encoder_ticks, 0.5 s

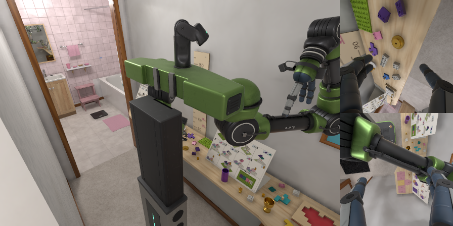R joints 29 79 128 20 115 -14, 233 -344 1593, 0 0 -100, 100 0 0, 126, tips 0 -75 146, 12 74 147, -12 74 147. L joints 28 -20 123 -18 -107 -22, 344 406 980, 46 30 -84, -88 -1 -48, 102, tips 0 60 146, 12 -59 147, -12 -59 147. Torso joints 784. Base. Camera -439 -546 1893, 52 71 -47, 79 -61 -5
2376,2952,3501,2276,3356,1888,126,0,-75,146,12,74,147,-12,74,147,2367,1826,3444,1842,828,1796,102,0,60,146,12,-59,147,-12,-59,147,784,0,0,2048

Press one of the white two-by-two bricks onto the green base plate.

2379,2954,3502,2278,3355,1885,126,0,-75,146,12,74,147,-12,74,147,2193,1875,3412,2068,858,2127,62,0,39,146,12,-38,147,-12,-38,147,784,0,0,2048
